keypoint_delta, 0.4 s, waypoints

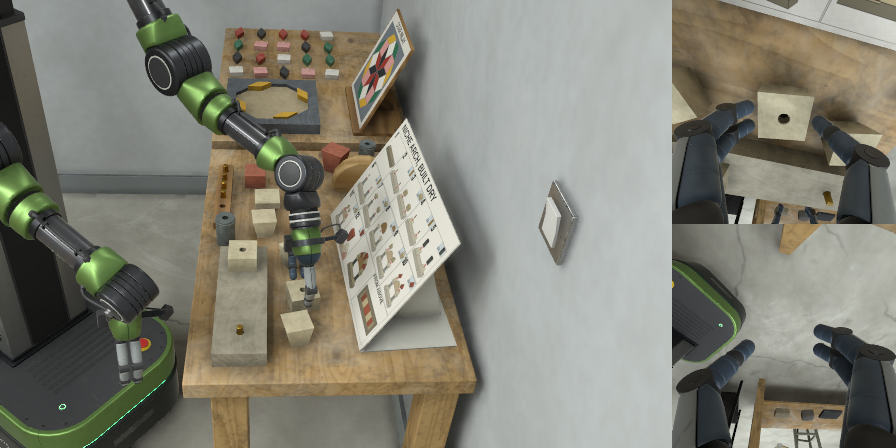R -324 1037 864, -6 99 -9, 38 -6 -92, 65, tips 0 -42 145, 12 40 146, -12 40 146. L -1 966 1018, 0 100 0, 26 0 -96, 63, tips 0 40 145, 12 -40 147, -12 -40 147. Base. Camera 1772, 4 62 78, 100 -7 0

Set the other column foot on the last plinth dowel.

R500500500498500504501499496t500500500i500500500m500500500 L500518500502501496500501505t500502500i500500500m500500500 B500500500
